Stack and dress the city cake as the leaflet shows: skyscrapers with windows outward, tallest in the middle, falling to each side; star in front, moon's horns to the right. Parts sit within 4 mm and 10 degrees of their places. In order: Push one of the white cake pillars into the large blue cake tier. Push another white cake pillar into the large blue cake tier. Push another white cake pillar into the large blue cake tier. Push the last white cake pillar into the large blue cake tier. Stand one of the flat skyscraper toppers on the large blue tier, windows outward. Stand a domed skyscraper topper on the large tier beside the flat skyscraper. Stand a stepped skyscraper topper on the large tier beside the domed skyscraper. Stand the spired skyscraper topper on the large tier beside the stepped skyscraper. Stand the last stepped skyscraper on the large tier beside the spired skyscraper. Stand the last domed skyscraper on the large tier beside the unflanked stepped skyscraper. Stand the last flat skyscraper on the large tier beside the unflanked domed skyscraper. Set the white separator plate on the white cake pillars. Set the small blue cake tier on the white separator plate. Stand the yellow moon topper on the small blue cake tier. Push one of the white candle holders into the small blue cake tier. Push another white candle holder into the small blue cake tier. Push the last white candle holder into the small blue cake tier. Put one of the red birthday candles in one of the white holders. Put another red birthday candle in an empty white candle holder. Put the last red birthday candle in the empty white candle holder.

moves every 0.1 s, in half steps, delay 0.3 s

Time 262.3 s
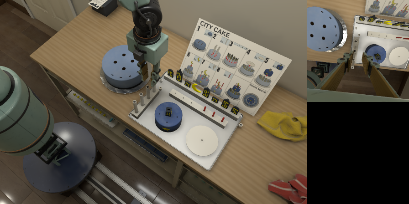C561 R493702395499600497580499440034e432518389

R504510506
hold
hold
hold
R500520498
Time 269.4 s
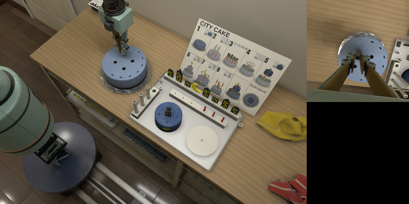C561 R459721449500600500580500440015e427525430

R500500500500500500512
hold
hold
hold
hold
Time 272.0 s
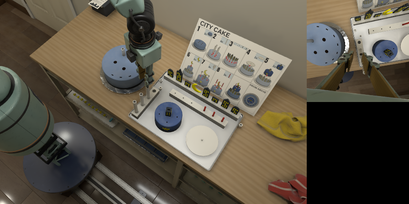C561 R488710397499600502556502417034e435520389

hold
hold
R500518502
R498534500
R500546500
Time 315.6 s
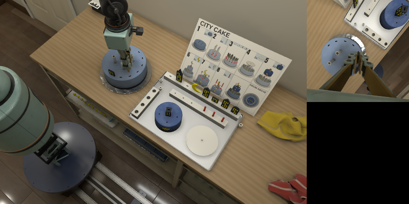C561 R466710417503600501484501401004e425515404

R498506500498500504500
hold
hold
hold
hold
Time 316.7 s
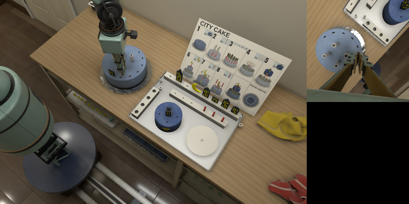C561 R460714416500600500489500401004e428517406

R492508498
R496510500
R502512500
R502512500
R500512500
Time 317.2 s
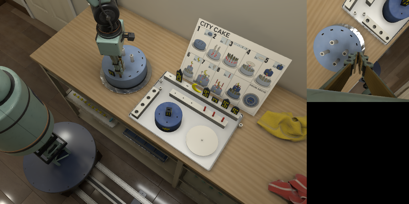C561 R458716415500600500489500401004e428518406

R498512500
R498512500
R500512500
R502512500
R500510500
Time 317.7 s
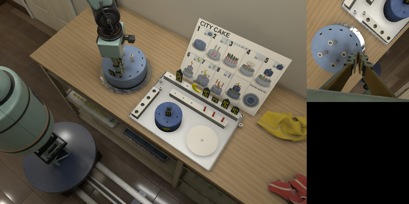C561 R458719415500600500489500401004e432520407

R500510500
R500508500
hold
hold
R500500500502500498510
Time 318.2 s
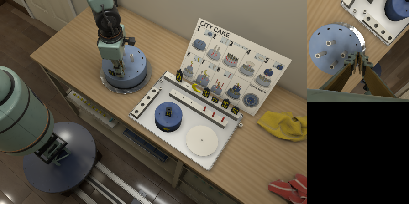C561 R458723415500600500489500401004e435523408

hold
R500500500500500500500
hold
R500500500
hold
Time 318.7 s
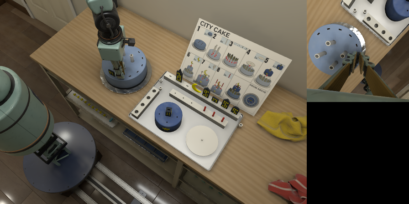C561 R458723415501600501489501401016e435523408

hold
R500496500
R500480500
R502460500
R508438498
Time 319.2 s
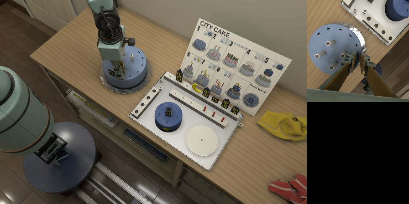C561 R458723415500600500489500401016e435523408

R524426495500504500500
R561434486500510502500
R595452480500514502500
R619474477500518502500
R625490473500520500505
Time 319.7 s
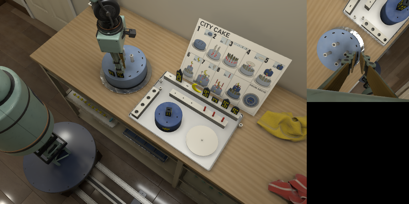C561 R461709414501600500487500401016e424514404

R629504473498520498500
R629512473498520498500
R629516475498520496500
R629520473498520496500
R627524473498520496500
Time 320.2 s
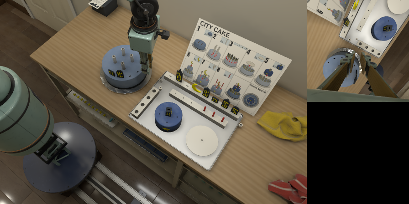C561 R493704408499600501471500404021e431518396

R627526473498518494500
R627530473500518494500
R625532473500520494500
R617534475498518494500
R605532478498516494500
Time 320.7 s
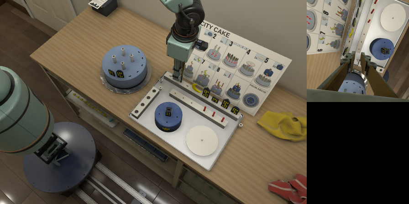C561 R526709401498600500455499411021e450533392

R585528481498514494500
R565522485500510494500
R540516494500506492500
R524512497
R510506498
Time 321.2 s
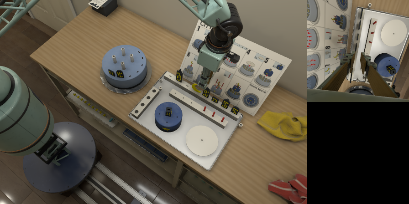C561 R553716395497600500442498419021e467552388

hold
R500502500500502498500
R500500500
hold
R500502500
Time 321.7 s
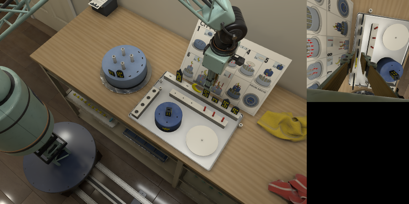C561 R557718395500600500440500420021e469556387

R500518500
R500538500
R500556500
R500564500
R500562500
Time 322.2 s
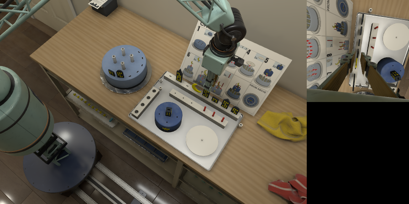C561 R557721395500600500440500420021e470556387

R500552500
R500536500
R500522500
R500510500
hold
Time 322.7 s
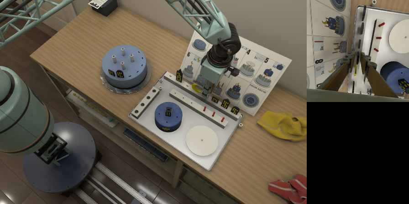C561 R557736395499600500440500420021e476566388

hold
R500498500500500500486
hold
hold
hold
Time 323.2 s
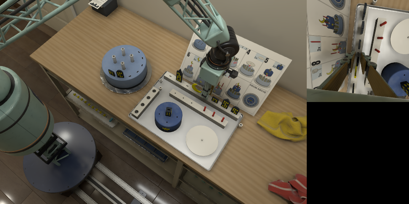C561 R557738395500600500440500420021e477567388

hold
hold
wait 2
R500480500
R500456500
R500424500
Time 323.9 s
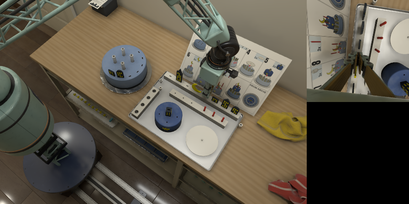C561 R557738395500600500440500420004e477567388

R496408502500498500500
R472402507500490502500
R445408516500482502500
R417428525500472502500
R395446530498466502500
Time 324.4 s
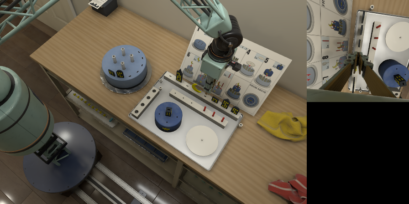C561 R557724395501600500440501420004e471558388

R383466533498462504500
R381478535500460506500
R381488535500460506500
R379494533500460506500
R377500533500460506500
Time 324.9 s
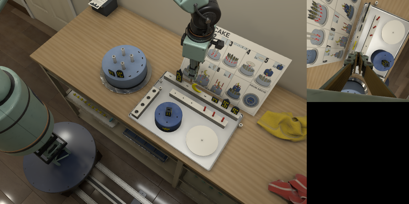C561 R535706401502600500463501407004e453536391

R379506533500460506500
R379512535500460506500
R381516533500460506500
R387522532500462506500
R397524528500466506500
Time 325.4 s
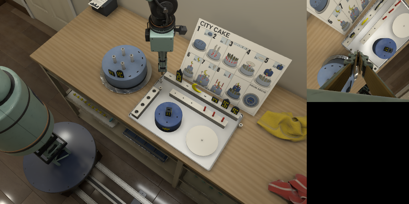C561 R503705410502600500499500400004e437522397

R417528523500474504500
R441528518500480504500
R466524509502488506500
R484518505
R496510502
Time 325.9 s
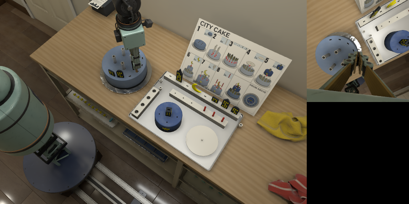C561 R476710418502600499530498405004e429518405

R498504500500500502500
hold
R500500500
hold
hold
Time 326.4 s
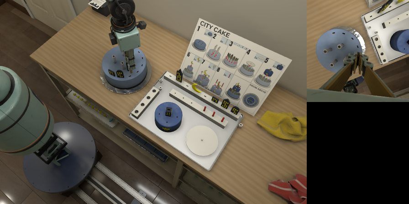C561 R471714419500600499535499406004e430519407

hold
R496502496
R494506494
R494506492
R494506494
R492504492
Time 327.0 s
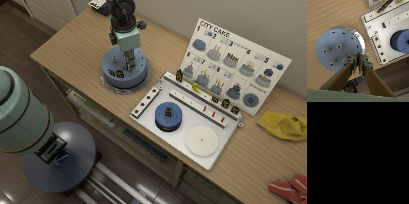C561 R471714419500600499535499406004e431519407

R494506494
R496510496
R498512498
R500512500
R500510500
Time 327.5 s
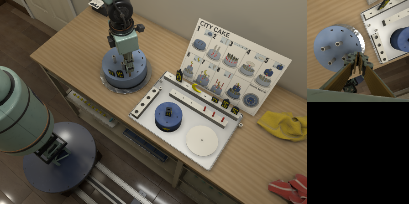C561 R469716417500600499535500406004e431520406

R500512500
R500512500
R500512500
R500512500
R500512500
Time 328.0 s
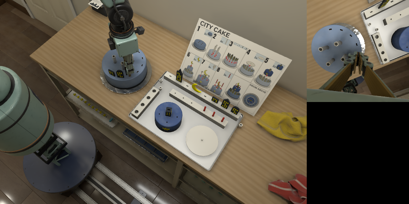C561 R469719417500600499535499406004e434522407

R500510500
R500510500
hold
hold
hold
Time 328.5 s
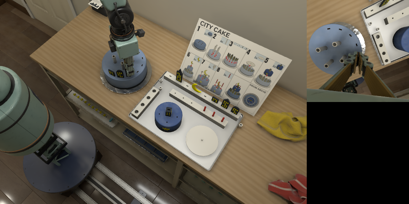C561 R469722417500600499535499406004e437524408

R500500500500500500510
hold
hold
hold
hold
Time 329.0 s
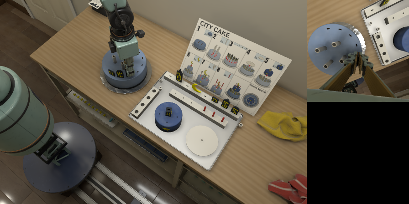C561 R469723417500600499535499406010e437525408

hold
R500478500
R500454500
R500422500
R506408500500502500500
R526406501500512500500
R550418500500524502505
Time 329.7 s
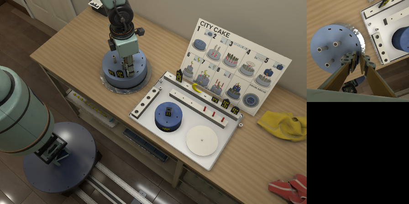C561 R469718417500600499535499406016e433522407

R582450499500538502500
R604480500500550502500
R614508500500556502500
R616522500500556500500
R614532498500556496500
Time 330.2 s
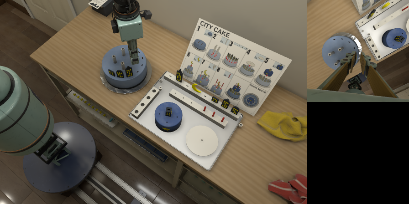C561 R478697417500600500519500402021e420511401

R612540500500554496500
R606544502500552496500
R598544500500548494500
R578538499500538494500
R558532500500528494500
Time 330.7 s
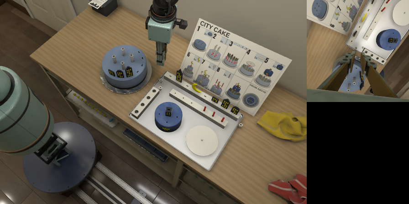C561 R508702417498600500470499405021e439525401

R538524499500518494500
R520516501500510494500
R508508500
hold
hold
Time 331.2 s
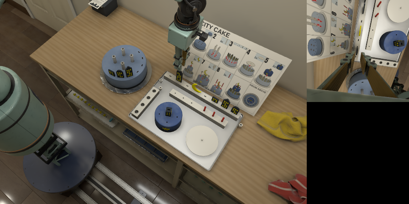C561 R526711417498600500441499419021e452537401

hold
R502522500
R500548500
R500574500
R500584500
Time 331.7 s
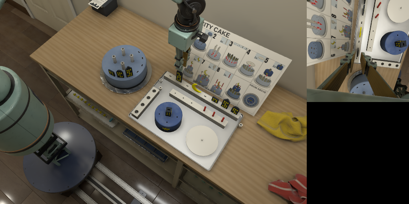C561 R527712417500600500440500420021e452537401

R500582500
R500572500
R498550500
R500530500
R500514500
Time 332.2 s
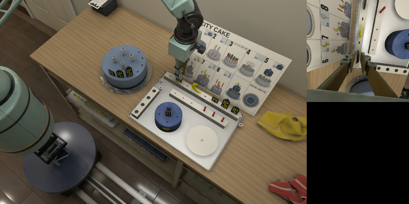C561 R528730417499600500440500420021e462549403

hold
hold
R498498500500500500486
hold
R500500500
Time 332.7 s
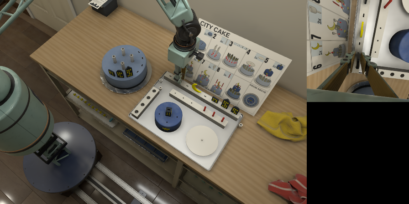C561 R527738417500600500440500420021e465554404

hold
hold
hold
R500480500
R500454500
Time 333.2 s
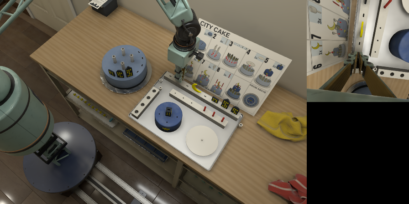C561 R527738417500600500440500420004e465553404

R496430500500498500500
R490422502500492500500
R468422507500472502500
R443428512498450502500
R425444515498436502500
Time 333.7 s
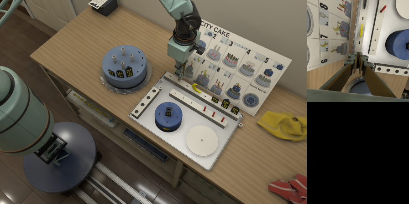C561 R527727417501600500441501419004e461548403

R415458517500428502500
R413472515500426504500
R411480517498424504500
R411488519498424504500
R409492517500424504500
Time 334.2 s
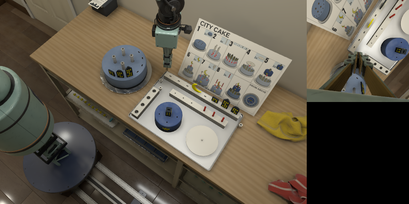C561 R510712420502600500489501401004e445531404

R415500515500428504500
R421508515500432504500
R436516512500446504500
R454520508500460504500
R474520505500478504500
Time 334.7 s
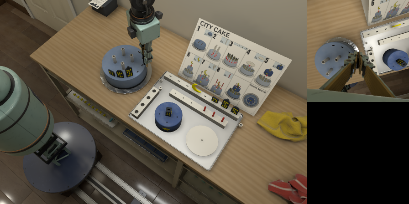C561 R487709425502600500554499416004e433521407

R488518504500490504500
hold
hold
R500500500
hold
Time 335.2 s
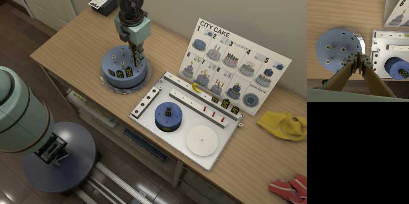C561 R478714426501600500574499433004e432521411

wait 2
R498502498
R498504494
R498506490
R498506490
R498506490
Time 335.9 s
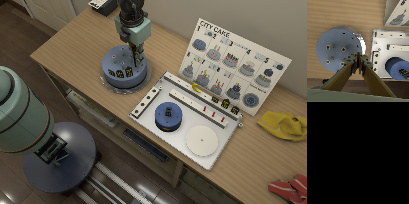C561 R478714426500600500574500433004e433522411

R496504490
R498506492
R500508496
R500512500
R500512500
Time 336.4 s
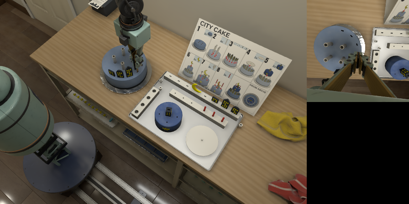C561 R477716424500600500574500433004e434522409

R500512500
R500512500
R500512500
R500510500
R500510500
